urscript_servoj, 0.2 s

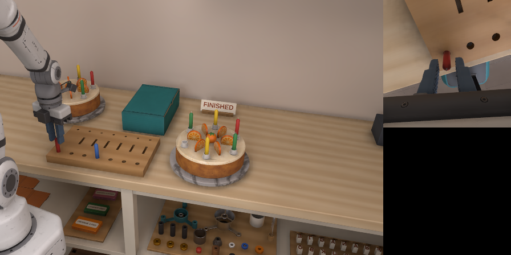R joints -16 8 135 0 37 20, 391 95 77, 0 0 -100, -6 -100 0, 24. Torso joints 472. Base. Camera -398 -674 752, 80 32 -52, 39 -92 4
servoj([-0.2798, 0.1369, 2.3590, -0.0015, 0.6488, 0.3429])
rq_move(200)
set_torso([0.472])
set_base([0.000, 0.000, 0.0000])

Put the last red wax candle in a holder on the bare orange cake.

servoj([-0.2797, 0.1582, 2.3699, -0.0014, 0.6152, 0.3426])
